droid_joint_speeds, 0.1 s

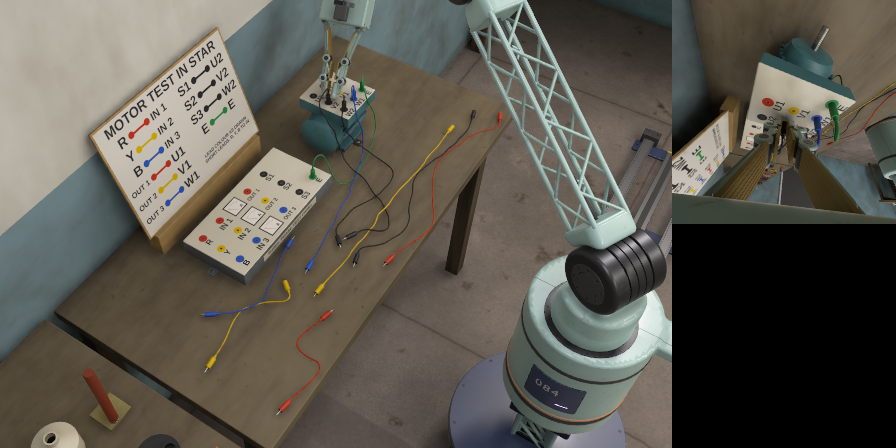R joints 116 52 68 29 89 -140, -188 -812 977, 62 17 -76, -27 96 -1, 10. Torso joints 41. Base. Camera 1029 17 2281, -51 -35 -78, -55 83 -1

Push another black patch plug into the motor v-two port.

[0.00, 0.00, 0.00, -0.01, -0.01, 0.00, 0.86, 0.000, 0.000, 0.000, 0.00]
